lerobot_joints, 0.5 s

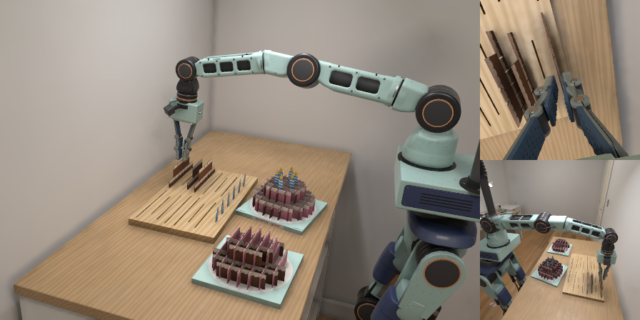R joints 7 77 16 25 -16 75 -88, 756 -44 103, 7 -1 -100, 100 -3 7, 10. Torso joints 432. Base. Camera 212 1281 669, 24 -90 -37, -96 -28 6
{"j1.pos": 6.6, "j2.pos": 77.0, "j3.pos": 15.6, "j4.pos": 24.8, "j5.pos": -16.2, "j6.pos": 75.2, "j7.pos": -88.3, "grip.pos": 7, "t1.pos": 432.3, "forward.pos": 0.0, "left.pos": 0.0, "turn_left.pos": 0.0}

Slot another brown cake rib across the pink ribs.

{"j1.pos": 6.9, "j2.pos": 76.6, "j3.pos": 15.5, "j4.pos": 27.3, "j5.pos": -16.2, "j6.pos": 73.2, "j7.pos": -87.9, "grip.pos": 7, "t1.pos": 432.3, "forward.pos": 0.0, "left.pos": 0.1, "turn_left.pos": 0.0}
